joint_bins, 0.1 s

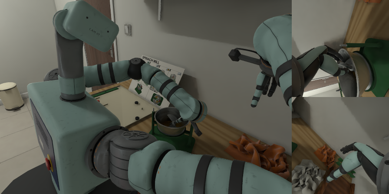R joints 81 99 -32 112 130 -109 74, 441 -347 396, 0 0 -100, 100 0 0, 81, tips 13 -10 103, 18 89 104, 3 89 105. L joints 114 0 -90 72 127 -145 144, 453 -85 166, -3 59 -81, -99 -14 -6, 30, tips 13 -18 105, 17 -61 106, 4 -61 105. Torso joints 230. Base. Camera -69 -441 629, 57 65 -50, 75 -66 0

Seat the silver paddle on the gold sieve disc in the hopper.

128 128 128 128 128 128 128 255 128 128 128 128 128 128 128 128 128 128 128 128 128 128 128 128 90 128 126 128 128 131 128 128 130 128 128 128 128 128
